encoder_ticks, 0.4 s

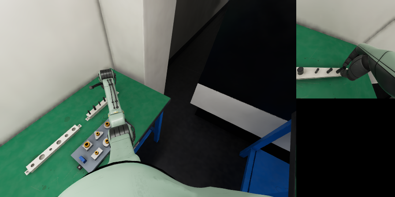R joints 5 39 68 4 -70 -6, 823 -34 100, 0 0 -100, 100 2 0, 3, tips 19 38 149, 22 69 151, 8 52 84, -13 49 74. Torso joints 664. Base. Camera 100 -31 819, 58 -26 -77, -41 -91 0
2107,2492,2820,2095,1252,1974,3,19,38,149,22,69,151,8,52,84,-13,49,74,664,0,0,2048

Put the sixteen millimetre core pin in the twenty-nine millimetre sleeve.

2077,2414,3042,2097,1105,1973,0,20,43,147,22,64,149,8,52,81,-13,50,71,664,0,0,2048
